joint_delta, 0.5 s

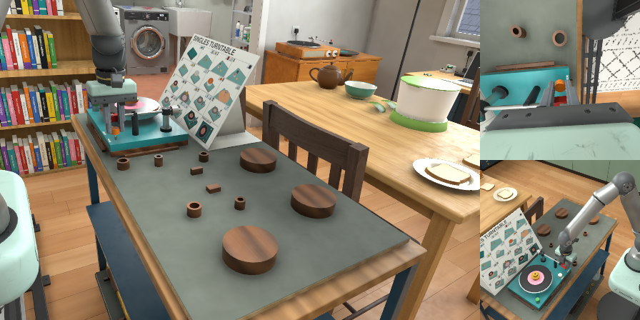R joints -15 23 32 119 -19 42 -32, 362 284 888, 0 -1 -100, -100 0 0, 21. Torso joints 469. Base. Camera 155 -609 1249, 51 74 -44, 85 -53 8

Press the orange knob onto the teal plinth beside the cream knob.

R491517490505485480512479 B500500500
